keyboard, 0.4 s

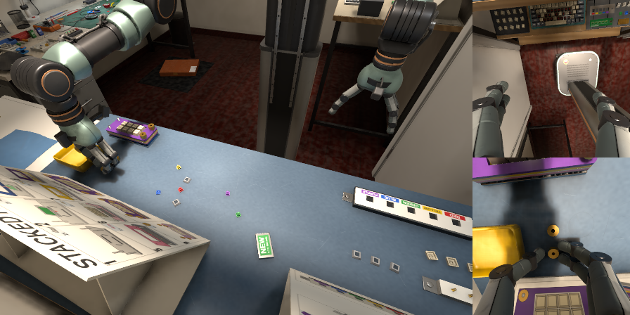R -354 447 388, 0 100 -1, 91 0 -41, 20, tips 0 -19 145, 12 18 146, -12 18 146. L 322 409 500, 0 100 1, -87 -1 49, 126, tips 0 75 145, 12 -74 147, -12 -74 147. Base. Camera 471, -2 75 67, 100 3 0

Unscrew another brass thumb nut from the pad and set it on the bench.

R> d3 r39 w2 e6
